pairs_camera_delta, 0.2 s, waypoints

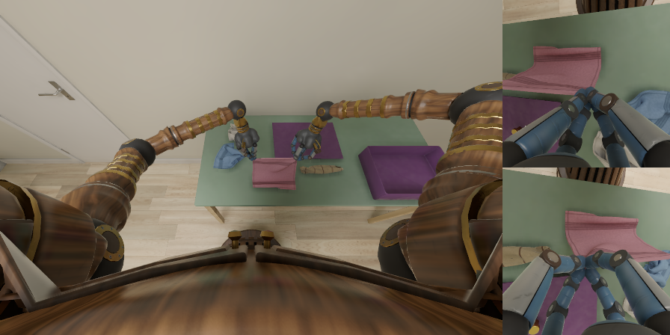R 255 -57 926, -25 67 70, -74 -60 31, 2, tips 0 -12 175, 10 -2 173, -2 9 173, -11 -1 174. L 8 -61 923, 25 67 70, -73 61 -32, 0, tips 0 10 183, 7 -2 182, -6 -5 181, -13 6 181. Base. Head 0 62. Camera 1783, 0 -46 -89

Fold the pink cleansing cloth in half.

R: position x=+1 y=-8 z=+15 rotation rx=+0.3 ry=+0.2 rz=+0.0 grip=-2 thumb thumb_x=+0 thumb_y=+12 thumb_z=-8 index index_x=-17 index_y=+2 index_z=-11 middle middle_x=+2 middle_y=-16 middle_z=-11 ring ring_x=+18 ring_y=+1 ring_z=-13 | L: position x=-1 y=-8 z=+15 rotation rx=+0.3 ry=-0.2 rz=+0.0 thumb thumb_x=+0 thumb_y=-29 thumb_z=-18 index index_x=-38 index_y=+2 index_z=-25 middle middle_x=+6 middle_y=+37 middle_z=-24 ring ring_x=+36 ring_y=-6 ring_z=-25 | head pan=+0.1 tilt=+0.0
